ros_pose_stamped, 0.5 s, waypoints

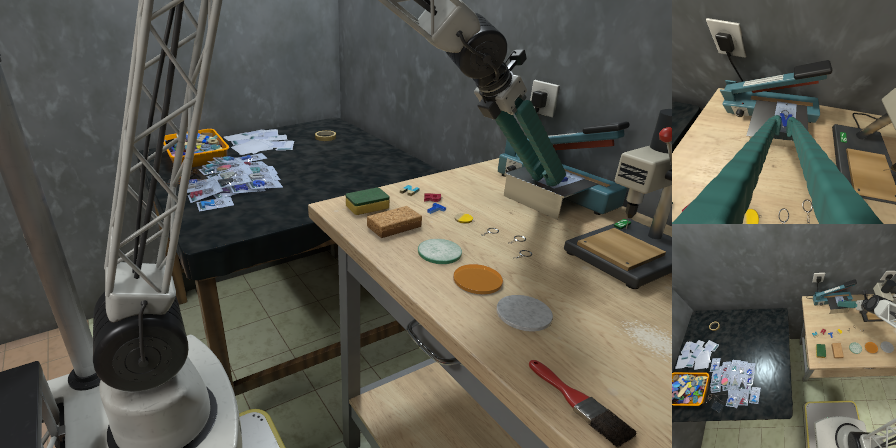R 990 -30 974, 67 4 -74, 6 -100 0, 15. Camera 70 -760 1421, 39 79 -47, 89 -46 -2
pose: {position: {x: 0.9900, y: -0.0302, z: 0.9736}, orientation: {x: -0.934, y: -0.029, z: -0.357, w: 0.009}}
gripper: {position: 0.0146}

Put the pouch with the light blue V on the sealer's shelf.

pose: {position: {x: 0.9989, y: -0.0291, z: 0.9726}, orientation: {x: -0.933, y: -0.030, z: -0.359, w: 0.009}}
